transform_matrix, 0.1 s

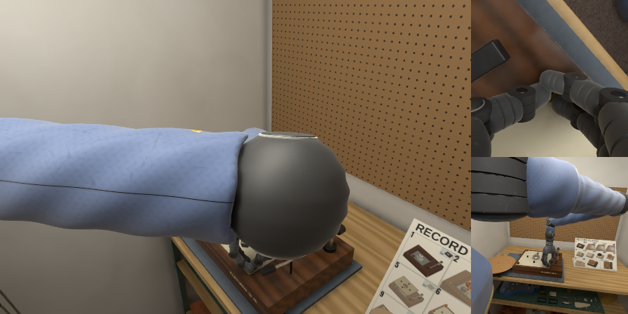R 629 -459 118, 0 0 -100, -44 90 0, 0, tips 0 -10 172, 15 -1 174, -15 14 178. Base. Camera 121 -863 796, 67 58 -47, 63 -77 -5
matrix: -0.899 -0.439 -0.004 0.629 -0.439 0.899 -0.004 -0.459 0.005 -0.002 -1.000 0.118; gripper: 0.000; thumb: 0.000 -0.010 0.172; index: 0.015 -0.001 0.174; middle: -0.015 0.014 0.178
base: 0.000 0.000 0.000

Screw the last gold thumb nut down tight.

matrix: -0.899 -0.438 -0.005 0.630 -0.438 0.899 -0.002 -0.459 0.006 0.000 -1.000 0.118; thumb: 0.000 -0.002 0.169; index: 0.015 -0.003 0.171; middle: -0.015 -0.002 0.172
